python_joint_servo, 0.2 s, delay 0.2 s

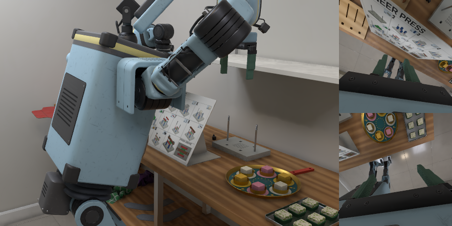R joints 16 121 39 121 -44 99 -133, 290 -320 441, 0 0 -100, 0 -100 0, 110. L joints 122 60 -77 125 111 -106 92, 354 261 329, 0 0 -100, 39 -92 0, 42. Torso joints 470. Base. Camera -433 -1184 603, 48 84 -25, 87 -49 2
right.servo_j([0.275, 2.116, 0.689, 2.116, -0.771, 1.736, -2.315])
right.gripper.move(0.110)
left.servo_j([2.131, 1.042, -1.342, 2.189, 1.936, -1.851, 1.612])
left.gripper.move(0.042)
torso.move(0.470)
base.move(0.000, 0.000, 0.000)

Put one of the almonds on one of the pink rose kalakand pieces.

right.servo_j([0.272, 2.118, 0.689, 2.115, -0.771, 1.735, -2.316])
left.servo_j([2.130, 1.041, -1.342, 2.188, 1.935, -1.851, 1.611])
base.move(0.016, 0.070, -0.044)
